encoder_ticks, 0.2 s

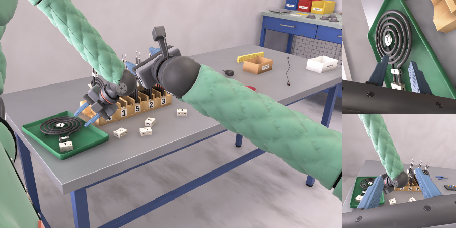R joints 84 11 -79 121 -145 25 -150, 492 376 349, 2 100 -7, 92 1 40, 62. L joints -20 128 -20 123 97 -84 83, 400 676 67, -58 44 -69, 55 -41 -73, 40. Torso joints 617. Camera 139 -377 590, 46 78 -43, 87 -50 2
3008,2175,1148,3426,400,2335,338,62,1821,3500,1826,3444,3155,1095,2991,40,617

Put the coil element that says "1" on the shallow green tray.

3007,2175,1148,3426,399,2335,337,62,1845,3530,1850,3444,3200,1067,2970,40,618
